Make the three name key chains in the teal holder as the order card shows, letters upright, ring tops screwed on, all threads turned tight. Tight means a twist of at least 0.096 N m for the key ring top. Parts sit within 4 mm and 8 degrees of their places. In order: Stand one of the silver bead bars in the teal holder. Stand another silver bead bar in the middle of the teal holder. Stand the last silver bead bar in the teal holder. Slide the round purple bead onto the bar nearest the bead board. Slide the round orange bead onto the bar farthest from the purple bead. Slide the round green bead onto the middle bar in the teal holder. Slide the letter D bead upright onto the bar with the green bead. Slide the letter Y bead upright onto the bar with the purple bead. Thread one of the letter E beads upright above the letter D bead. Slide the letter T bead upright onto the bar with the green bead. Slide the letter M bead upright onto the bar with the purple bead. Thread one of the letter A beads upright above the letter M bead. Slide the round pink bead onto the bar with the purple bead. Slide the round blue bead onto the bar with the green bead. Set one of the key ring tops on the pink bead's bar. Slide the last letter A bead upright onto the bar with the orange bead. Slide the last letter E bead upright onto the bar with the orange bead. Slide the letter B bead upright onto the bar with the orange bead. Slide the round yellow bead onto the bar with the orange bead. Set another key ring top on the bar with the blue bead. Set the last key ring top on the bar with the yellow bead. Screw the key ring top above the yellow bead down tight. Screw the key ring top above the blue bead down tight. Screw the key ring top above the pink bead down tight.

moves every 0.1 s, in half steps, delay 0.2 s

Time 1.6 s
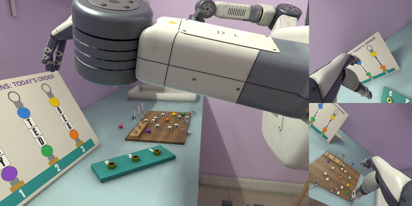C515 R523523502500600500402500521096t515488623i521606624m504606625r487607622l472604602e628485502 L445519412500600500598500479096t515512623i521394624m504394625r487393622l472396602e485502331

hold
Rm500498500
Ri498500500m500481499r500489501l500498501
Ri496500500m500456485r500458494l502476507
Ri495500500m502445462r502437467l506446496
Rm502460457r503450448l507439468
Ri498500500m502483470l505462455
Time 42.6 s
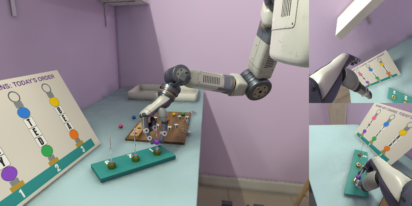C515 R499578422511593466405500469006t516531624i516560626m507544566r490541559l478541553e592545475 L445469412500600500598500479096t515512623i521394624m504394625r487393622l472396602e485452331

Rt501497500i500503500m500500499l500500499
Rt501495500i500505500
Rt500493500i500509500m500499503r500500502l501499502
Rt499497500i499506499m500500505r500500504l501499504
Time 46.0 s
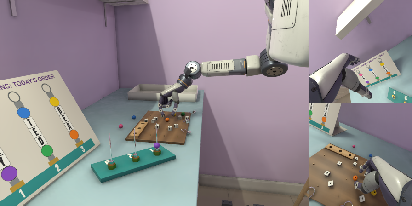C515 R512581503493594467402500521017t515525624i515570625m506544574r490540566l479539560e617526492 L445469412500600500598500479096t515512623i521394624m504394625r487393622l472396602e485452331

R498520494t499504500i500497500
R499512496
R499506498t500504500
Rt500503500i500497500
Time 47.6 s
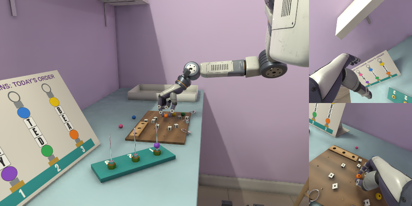C515 R510580498494594466401500517005t515533624i515562625m506544572r490540563l479539557e616527492 L445469412500600500598500479096t515512623i521394624m504394625r487393622l472396602e485452331

R459464411500478500500m500500497r500500497l500500498
R456466407500480500500m500500497r500501497l500500498
R455468406500480500500
R455470406498480501500m500500497r500501497l500501498
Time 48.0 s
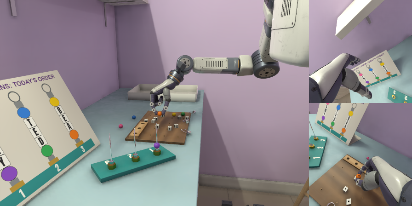C515 R502572480500594466400500501004t515534624i516562625m506544568r490540560l479539554e610528494 L445469412500600500598500479096t515512623i521394624m504394625r487393622l472396602e485452331

R455470404498480501500
R455472406500480500500m500500497r500501498l500501499
R455472406500480500500
R455474404498482501500e424526466
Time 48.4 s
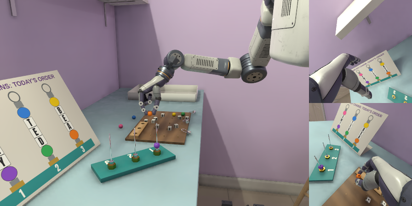C515 R494567462504594466401500488004t515534624i516562625m507544565r490541557l479540552e597532492 L445469412500600500598500479096t515512623i521394624m504394625r487393622l472396602e485452331

R455476404498482501500m500501499r499501499l500501499e422524460
R456478401500480500500e419516459
R456478403500480500500e419510457
R455480404500480500500
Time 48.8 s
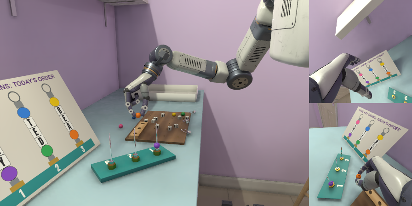C515 R484561442509594466403500474004t515534624i516562625m507545563r490542556l478541551e580537486 L445469412500600500598500479096t515512623i521394624m504394625r487393622l472396602e485452331

R455480404500480500500
R455484406500480500500
R460488412499480503500
R466494423499480503500
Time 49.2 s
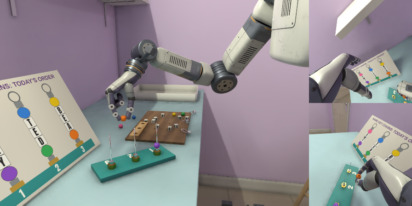C515 R475557421515594469409501459005t515534624i516562625m507545562r489543556l478542551e562538476 L445469412500600500598500479096t515512623i521394624m504394625r487393622l472396602e485452331

R475502443500484500500
R484508468500490500500
R493506486
hold
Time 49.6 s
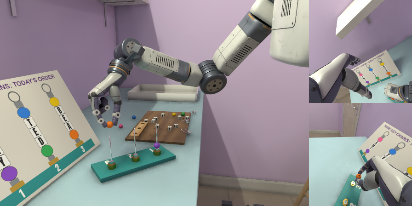C515 R468556405519594471415500447005t515534624i516562625m507545562r489543556l478542551e549536466 L445469412500600500598500479096t515512623i521394624m504394625r487393622l472396602e485452331

hold
hold
hold
hold
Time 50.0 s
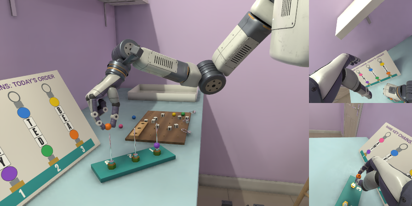C515 R467556403519594471416500445005t515534624i516562625m507545562r489543556l478542551e547536465 L445469412500600500598500479096t515512623i521394624m504394625r487393622l472396602e485452331

Rt502510497i500491498
hold
hold
hold
R503506501i501489497
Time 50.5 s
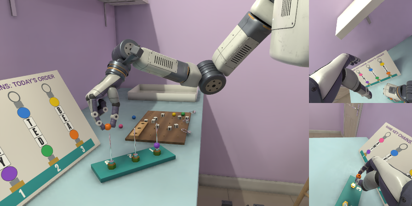C515 R467556403519594471416500445005t516534624i515562625m507545562r489543556l478542551e547536465 L445469412500600500598500479096t515512623i521394624m504394625r487393622l472396602e485452331

R503512501
R503514501501500497500
R503514501
R500520500
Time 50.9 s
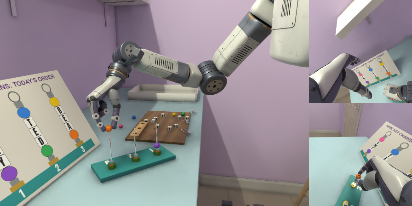C515 R467558403519594471416500445005t516534624i515562625m507545562r489543556l478542551e548537465 L445469412500600500598500479096t515512623i521394624m504394625r487393622l472396602e485452331

R500528500
R500538500
R502550499
R502558499
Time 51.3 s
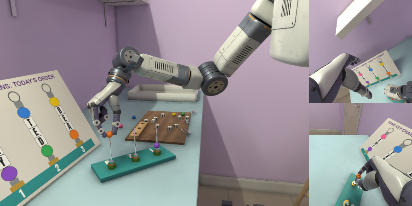C515 R467563403520594471416501445005t516534624i515562625m507545562r489543556l478542551e549537464 L445469412500600500598500479096t515512623i521394624m504394625r487393622l472396602e485452331

R500560500
R500554500
R500540500t500507498i501492497
R500522500t500502499i500497499
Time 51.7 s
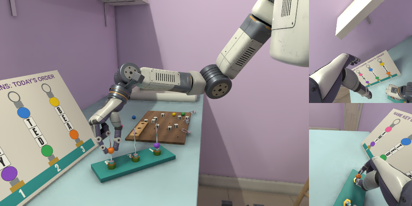C515 R467574403520594471416501445005t516534624i515562625m507545562r489543556l478542551e552540462 L445469412500600500598500479096t515512623i521394624m504394625r487393622l472396602e485452331

R500510500t500499500i500501500
Rt500497500i500503500
Rt501496500i500505500
Rt500492500i500507500m500499505r500499504l501499504
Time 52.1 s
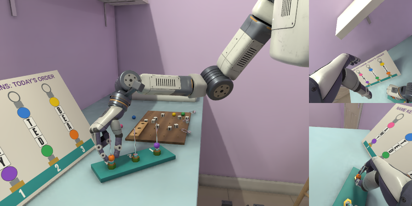C515 R467580403520594471416501445007t516532624i515563625m507545562r489543556l478542551e553541461 L445469412500600500598500479096t515512623i521394624m504394625r487393622l472396602e485452331

Rt499494500i499505500m500499504r500499503l500499503
Ri500502500m500499508r500498506l501498506
R499498504i500499500m500499507r500499504l500499503
R499490522500504500500m500500506l500500503
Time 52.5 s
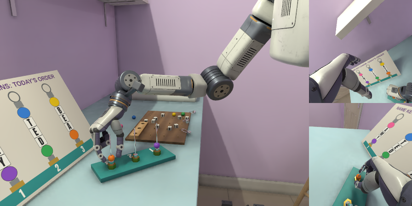C515 R467580403520594471416501445016t516526624i515569625m507544566r490542559l478541553e553541461 L445469412500600500598500479096t515512623i521394624m504394625r487393622l472396602e485452331

R501484544500510500500t500500501i500499500m500500502r500500502l500500502
R516484569500518500500m500500502r500500502
R534488588500524500500r500500502
R545492596498526501500r500500502l501500501
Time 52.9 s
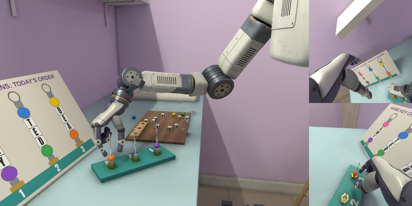C515 R468577409518594470413501450017t515525624i515569625m507544573r490541563l478540558e554540464 L445469412500600500598500479096t515512623i521394624m504394625r487393622l472396602e485452331

R550494597498526501500
R554496595500524500500l501500501
R553498594502522499500r500500501
R553498594500522500500e581486541
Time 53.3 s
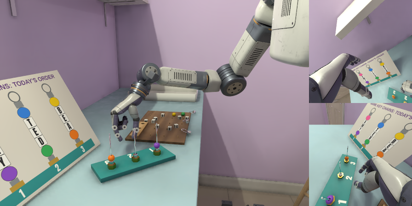C515 R477576430511594467405500468016t515525625i515569625m507543574r490541565l479540559e570541476 L445469412500600500598500479096t515512623i521394624m504394625r487393622l472396602e485452331

R554498595500522500500
R556500595500520500500
R555500593500520500500
R557502594499522498500
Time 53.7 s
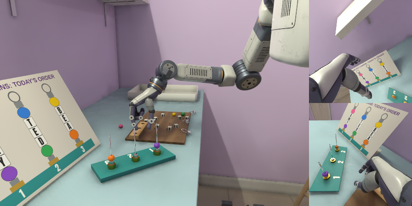C515 R489575450506594466401500484016t515525625i515569625m507543574r490541566l479539559e588538486 L445469412500600500598500479096t515512623i521394624m504394625r487393622l472396602e485452331

R557502594499522498500
R557502592500520500500
R557502594502520499500e569464513
R557504592502520499500
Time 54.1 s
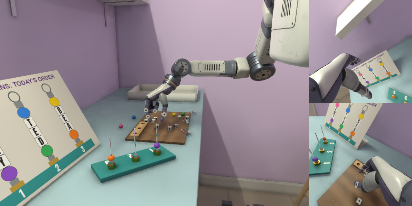C515 R501575471500594465400500500016t515525625i515569625m507543574r490541566l479539559e605530493 L445469412500600500598500479096t515512623i521394624m504394625r487393622l472396602e485452331

R557504592500522500500
R557504592500522500500
R559506592500522500500
R559508592502524499500
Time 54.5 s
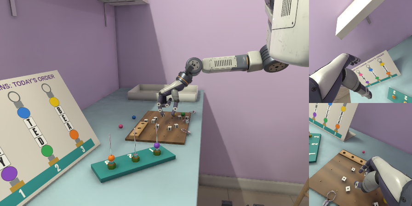C515 R513576491495594466401500515016t515525625i515569625m507543574r490541566l479539559e619522495 L445469412500600500598500479096t515512623i521394624m504394625r487393622l472396602e485452331

R558508590502524499500
R557510586499524498500
R552514579499524498500
R540518562502520499500
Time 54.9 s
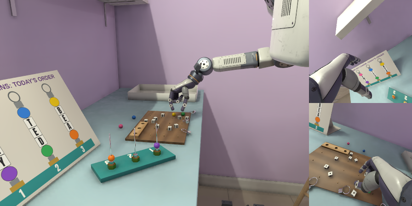C515 R525577510489594468405500532016t515525625i515569625m507543574r490541566l479539559e629518494 L445469412500600500598500479096t515512623i521394624m504394625r487393622l472396602e485452331

R525518540502516499500
R513512519
hold
R500500500500500500500
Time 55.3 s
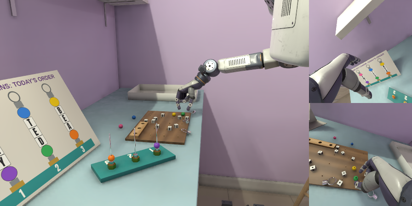C515 R532581522485594469411500545016t515525625i515569625m507543574r490541566l479539559e633518491 L445469412500600500598500479096t515512623i521394624m504394625r487393622l472396602e485452331

hold
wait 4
R496512495
R493524492
R493526492
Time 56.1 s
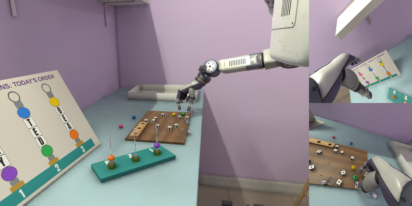C515 R533581522485594469411500545016t515525625i515569625m507543574r490541566l479539559e633518491 L445469412500600500598500479096t515512623i521394624m504394625r487393622l472396602e485452331

R494520494t500506500i500495500
R498514494
Rt500506500i500495500
R500502500t499506500i500495500
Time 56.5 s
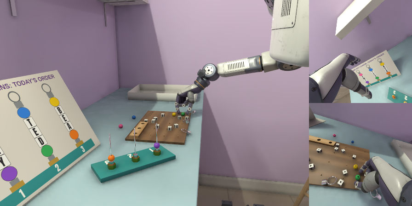C515 R531585521485594469411500545016t515525625i515569625m507543574r490541566l479539559e631520490 L445469412500600500598500479096t515512623i521394624m504394625r487393622l472396602e485452331

R500502500t499505500i500495500
Rt500501500i500499500
Rt501505498i501495498r500500499
R500500500t501509497i501491497m500500497r500500497l500500498
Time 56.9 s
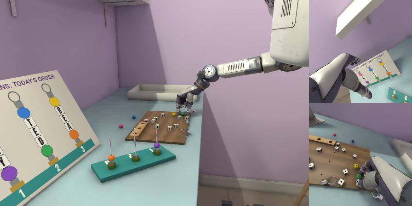C515 R531586520485594469411500545006t515532625i515563626m507543574r490541566l479539559e631521490 L445469412500600500598500479096t515512623i521394624m504394625r487393622l472396602e485452331

R500488500t501512496i502488496
R499474496i502489497m500500497r500500497l501500497
R491466482500494500500m500500497r500500497
R483466464500488500500m500500497l501501498
R473464442500482500500m500500497r500500497l500500498
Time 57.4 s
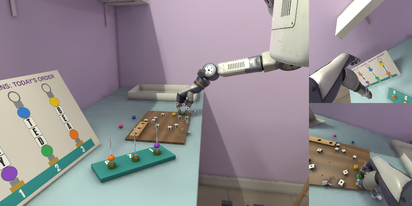C515 R531584520485594470411500545004t515534624i516562625m507543571r490540563l479539557e632520490 L445469412500600500598500479096t515512623i521394624m504394625r487393622l472396602e485452331

R464464424500480500500
R459466415498480501500m500500497r500501497l500500498
R457468409498480501500
R458470407500482500500m500500497r500501497l500501498
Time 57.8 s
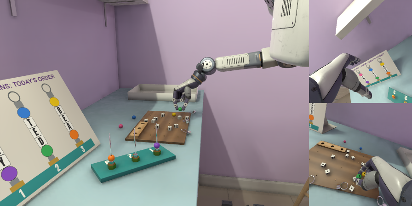C515 R526576508488594468406500535004t515534624i516562625m507544568r490540560l479540555e632517492 L445469412500600500598500479096t515512623i521394624m504394625r487393622l472396602e485452331

R458470407500482500500
R457472405498482501500m500501498r500501498l500501498
R457474405498482501500
R456476407500482500500
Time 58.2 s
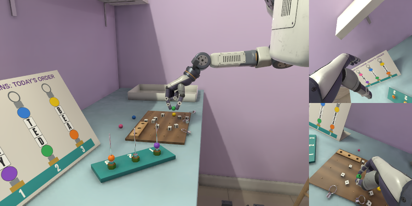C515 R517570488493594467402500521004t515534624i516562625m507544565r490541557l478541552e626519495 L445469412500600500598500479096t515512623i521394624m504394625r487393622l472396602e485452331

R456476407500482500500
R457476405498482501500
R457478405498482501500
R457478405500484500500
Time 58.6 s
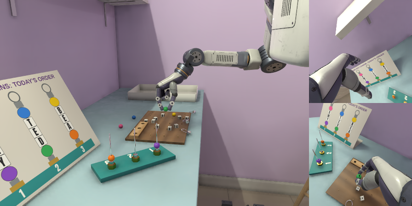C515 R508564468498594466400500508004t515534624i516562625m507545563r490542556l478541551e615523496 L445469412500600500598500479096t515512623i521394624m504394625r487393622l472396602e485452331

R457478405500484500500e423546468
R456480403498482501500
R455482404498482501500
R455484406500482500500
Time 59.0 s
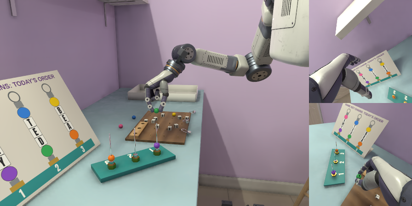C515 R499560447502594466400500495004t515534624i516562625m507545563r490542556l478541551e598532492 L445469412500600500598500479096t515512623i521394624m504394625r487393622l472396602e485452331

R457486405500480500500
R459490411501480502500
R464494419501482502500
R474502439498484501500
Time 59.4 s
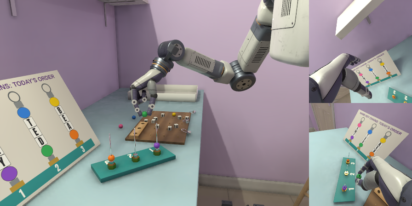C515 R489556427507594466402501481004t515534624i516562625m507545563r490542556l478541551e580539483 L445469412500600500598500479096t515512623i521394624m504394625r487393622l472396602e485452331

R481508460498488501500
R491506482
R498502494
hold
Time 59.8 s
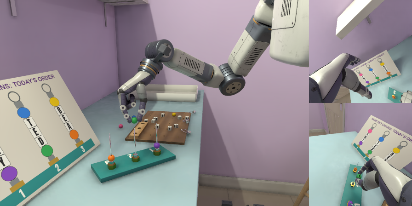C515 R483556413511594467405500469004t515534624i516562625m507545563r490542556l478541551e568540476 L445469412500600500598500479096t515512623i521394624m504394625r487393622l472396602e485452331

Rt502511497i501488496m500500499r500501500l500501500
hold
hold
hold
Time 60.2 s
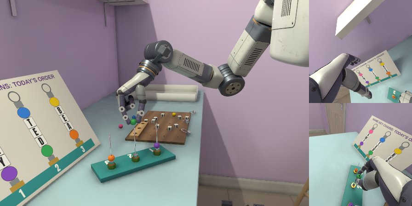C515 R483557412510594467405500469004t515534624i516562625m507545563r490542556l478541551e568541475 L445469412500600500598500479096t515512623i521394624m504394625r487393622l472396602e485452331

hold
R501506502497500497500
R501512502492500496500
R501514502
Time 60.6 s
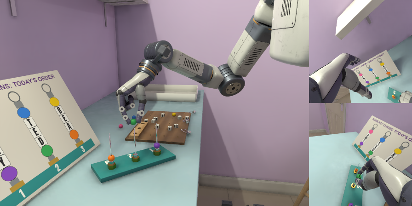C515 R483557412510594467405500469004t516534624i515561625m507545563r490543556l478542551e568541475 L445469412500600500598500479096t515512623i521394624m504394625r487393622l472396602e485452331

R500516500497500499500
R500520500497500499500
R502528499
R500540500
